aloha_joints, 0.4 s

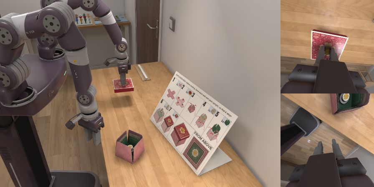R joints 4 20 44 112 -3 4 -60, 327 -209 141, 0 0 -100, 86 -50 0, 33. L joints 13 17 59 80 -2 24 1, 404 270 143, 0 1 -100, 21 -98 -1, 20. Torso joints 820. Base. Camera 551 -922 835, -3 84 -55, 100 4 -1
[0.223, 0.303, 1.025, 1.393, -0.033, 0.421, 0.019, 0.21, 0.071, 0.347, 0.765, 1.955, -0.060, 0.075, -1.054, 0.35, 0.820, 0.000, 0.000, 0.000]

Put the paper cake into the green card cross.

[-0.102, 0.391, 0.931, 1.339, 0.005, 0.488, 0.589, 0.17, 0.151, 0.208, 0.913, 1.991, -0.211, 0.039, -0.983, 0.35, 0.817, 0.000, 0.000, 0.000]
